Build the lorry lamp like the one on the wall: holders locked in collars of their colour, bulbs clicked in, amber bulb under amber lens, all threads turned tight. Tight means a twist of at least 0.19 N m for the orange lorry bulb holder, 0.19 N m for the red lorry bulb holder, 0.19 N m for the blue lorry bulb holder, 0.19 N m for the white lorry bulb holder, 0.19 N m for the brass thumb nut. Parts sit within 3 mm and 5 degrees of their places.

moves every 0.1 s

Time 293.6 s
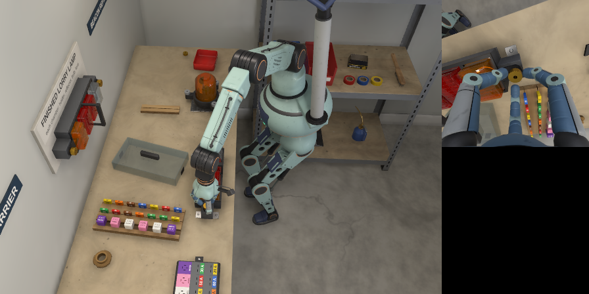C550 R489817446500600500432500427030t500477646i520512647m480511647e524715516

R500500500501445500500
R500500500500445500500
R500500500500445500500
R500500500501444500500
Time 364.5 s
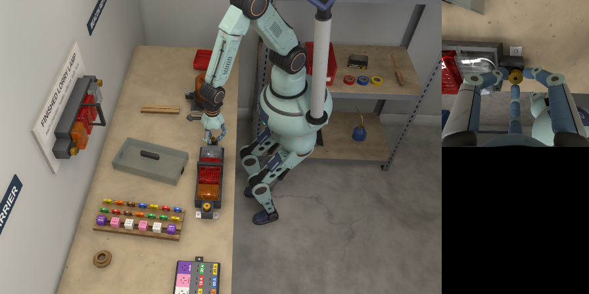C550 R494817529500600500547500588030t500477647i520512646m480511647e525679558

R500497500500450500500
R500498500500445500500
R500500500500444500500
R500500500501444500500
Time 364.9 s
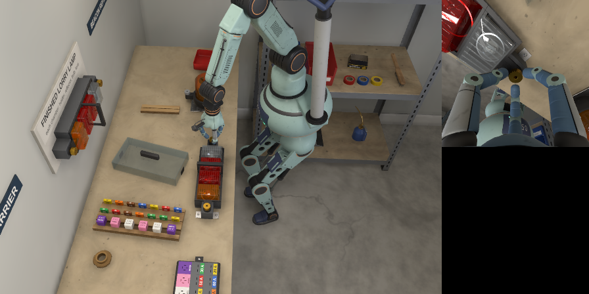C550 R494817528500600500471500596030t500477647i520512646m480511647e526679559

R500500500501444500500
R500500500500445500500
R500500500500444500500
R500500500500445500500
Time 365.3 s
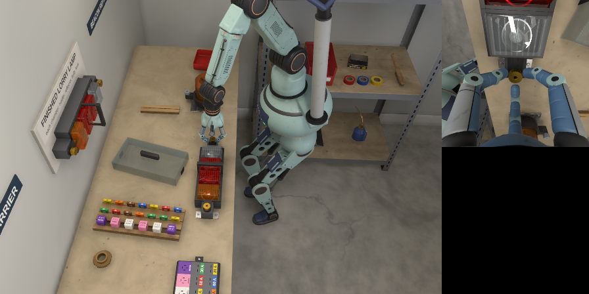C550 R494817529500600500415500552030t500477647i520512646m480511647e526679559

R500500500500444500500
R500500500501444500500
R500500500501444500500
R500500500500445500500
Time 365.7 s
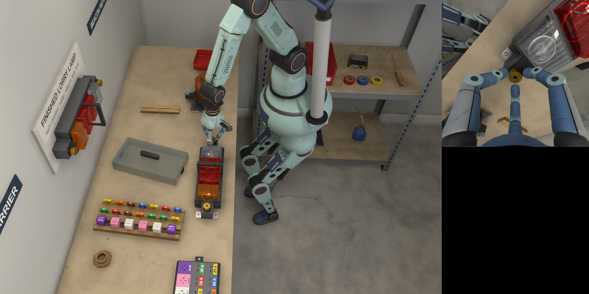C550 R494817528500600500408500461030t500477647i520512646m480511647e526679559

R500500500500444500500
R500500500501443500500
R500500500501444500500
R500500500500445500500
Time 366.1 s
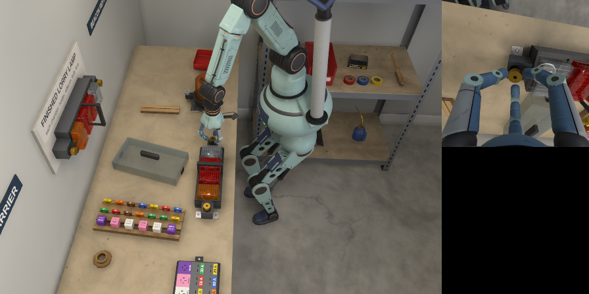C550 R494817529500600500467500406030t500477647i520512646m480511647e526679559

R500500500500445500500
R500500500501445500500
R500500500501443500500
R500500500500443500500
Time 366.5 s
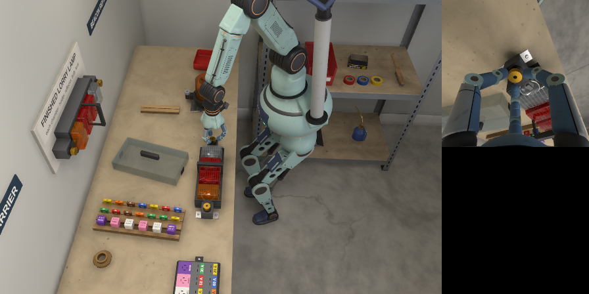C550 R494817529500600500548500412030t500477647i520512646m480511647e526679559

R500500500500445500500
R500500500500444500500
R500501500500444500500
R500502500500444500500
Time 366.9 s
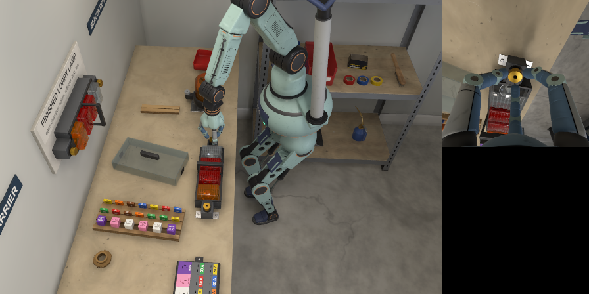C550 R494817529500600499597499476030t500477647i520512646m480511647e526679559

R500503500501444501500
R499503500500444501500
R500502500500458500500
R500501500500480500500
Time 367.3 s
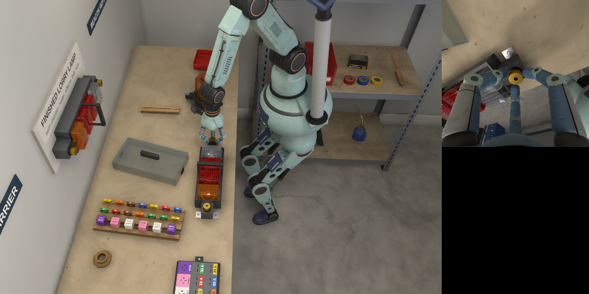C550 R494818529500600500586500550030t500477647i520512646m480511647e525679558

hold
hold
Rt500505500i496498500m504498500
R500500500500500500500
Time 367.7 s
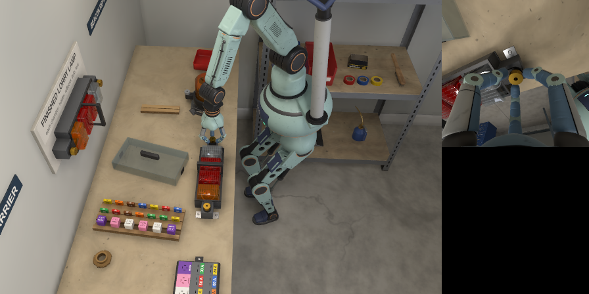C550 R494818528500600500584500554028t500478647i520511646m481511647e525679558

Rt500505500i496498500m504498500
Rt500501500i500499500m505497500
Rt500504498i495497498m505497498
Rt500510495i488493494m512493493
Rt500512495i486492493m513493492
Rt500511495
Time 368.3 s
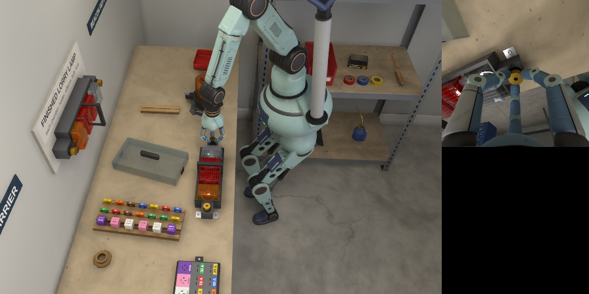C550 R494818528500600500584500554021t500482646i517510646m485509646e525679558

R500500500500504500500
R500500500500523500500
R500499500500544500500
R500499501500553500500
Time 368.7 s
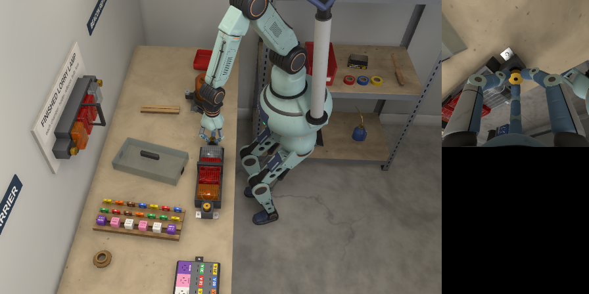C550 R494818528500600500597500523020t500482646i517509646m485509646e525679558

R500500501500555500500t500511495i485493492m513491492
R500500500499555500500t500513494i483492491m515490491
R500499500499556500500t500514493i481491490m517489490
R501499500500556500500
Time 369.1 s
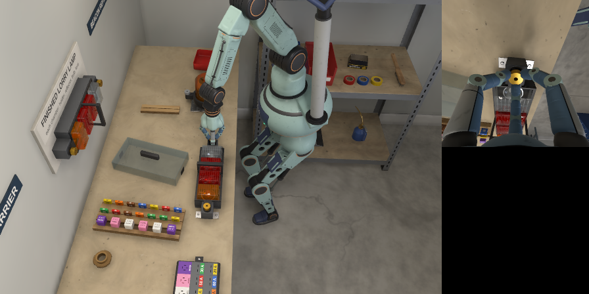C550 R494818529500600499589500454020t500483646i517509646m485509646e525679558

R501500500500556499500
R500499500499556500500
R500499500500556500500
R501499499500556500500
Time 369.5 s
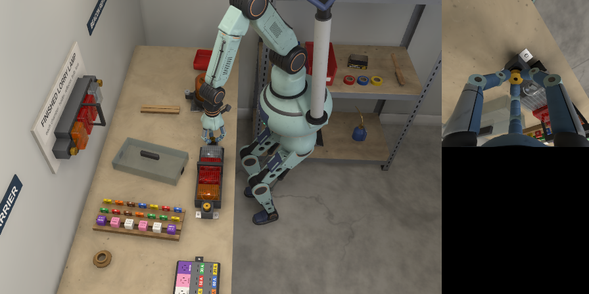C550 R494818529500600500514500401020t500482646i516509646m485509646e525679558

R500499499499556500500
R500499500499556500500
R500499499499555500500
R500499499500556500500
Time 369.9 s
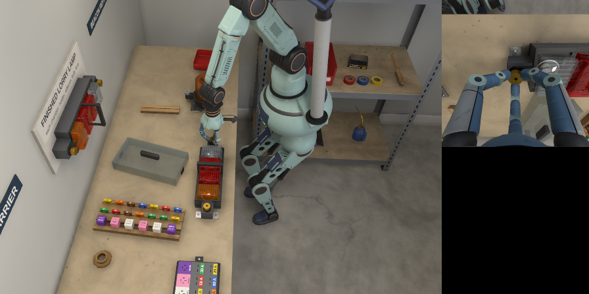C550 R494818529500600500436500423020t500482646i516509646m485508646e525679558

R500499499500556500500
R500499499499557500500
R500499499499556500500
R500499499500556500500
